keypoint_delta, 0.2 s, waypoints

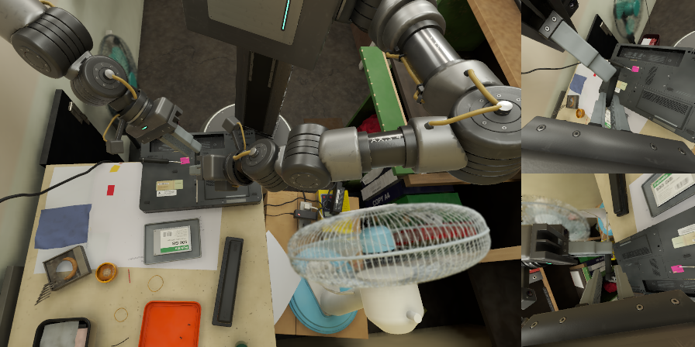R -99 561 280, 67 71 -22, -72 69 3, 24. L -81 586 238, -67 71 22, 74 63 25, 10. Base. Camera 1529, 9 92 37, 99 -10 0

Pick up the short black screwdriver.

R495496494499504513497497487 L500500498493491505509509497 B500500500
